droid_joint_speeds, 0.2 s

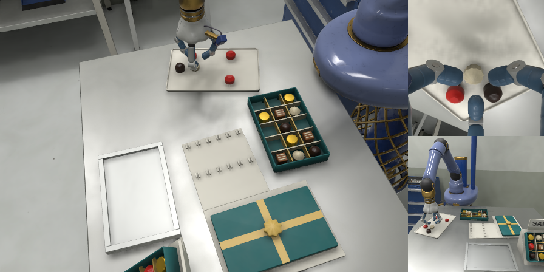R joints 7 38 6 97 -5 45 -13, 552 -22 944, 1 1 -100, 97 25 1, 31, tips 0 -24 133, 20 11 133, -20 12 133. Torso joints 595. Camera 581 743 1657, -2 -58 -82, -99 12 -6

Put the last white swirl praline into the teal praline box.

[0.09, 0.09, 0.00, -0.15, -0.01, 0.12, -0.13, 0.79, 0.000, 0.000, 0.000, 0.000, 0.000, 0.000, 0.000, 0.000, 0.000, 0.000]
